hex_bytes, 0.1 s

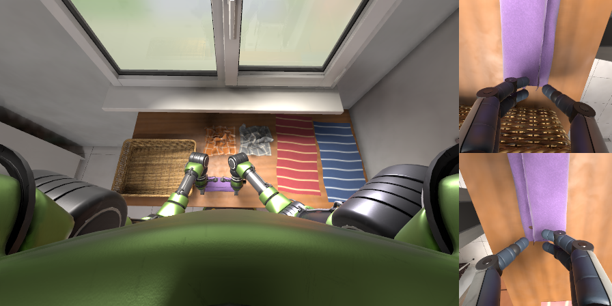R 38 980 177, 0 100 -2, 4 2 100, 20, tips 0 -19 146, 12 18 147, -12 18 147. L -144 980 181, 0 100 -2, -3 -2 -100, 20, tips 0 19 146, 12 -18 146, -12 -18 146. Base. Head 0 69. Camera 1027, 0 93 36, 100 0 0

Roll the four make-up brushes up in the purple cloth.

7FA7FF80E800800800D6A80080080080080080080080080080080080E800800800D5A800800800800800800800800800800800800800800
